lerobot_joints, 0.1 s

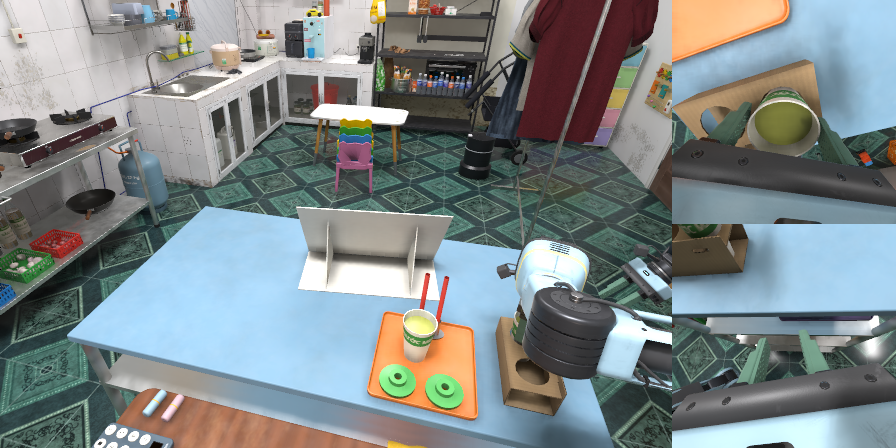R joints 46 33 -51 121 47 -68 0, 413 -37 916, 31 59 -75, 89 -46 0, 40. L joints 106 52 -105 111 87 -75 78, 434 253 940, -1 -3 -100, 33 -94 2, 84. Torso joints 486. Base. Camera 76 941 1627, 75 -37 -54, -44 -90 0
{"right_j1.pos": 45.8, "right_j2.pos": 33.1, "right_j3.pos": -51.1, "right_j4.pos": 121.3, "right_j5.pos": 46.9, "right_j6.pos": -68.0, "right_j7.pos": 0.5, "right_grip.pos": 36, "left_j1.pos": 105.7, "left_j2.pos": 52.3, "left_j3.pos": -105.1, "left_j4.pos": 110.6, "left_j5.pos": 86.7, "left_j6.pos": -75.4, "left_j7.pos": 77.9, "left_grip.pos": 76, "t1.pos": 486.3, "forward.pos": 0.0, "left.pos": 0.0, "turn_left.pos": 0.0}

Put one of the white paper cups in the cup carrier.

{"right_j1.pos": 45.8, "right_j2.pos": 33.1, "right_j3.pos": -51.1, "right_j4.pos": 121.2, "right_j5.pos": 46.9, "right_j6.pos": -68.0, "right_j7.pos": 0.5, "right_grip.pos": 36, "left_j1.pos": 105.5, "left_j2.pos": 52.3, "left_j3.pos": -105.1, "left_j4.pos": 110.5, "left_j5.pos": 86.6, "left_j6.pos": -75.3, "left_j7.pos": 77.8, "left_grip.pos": 84, "t1.pos": 486.3, "forward.pos": 0.2, "left.pos": -0.1, "turn_left.pos": 0.0}
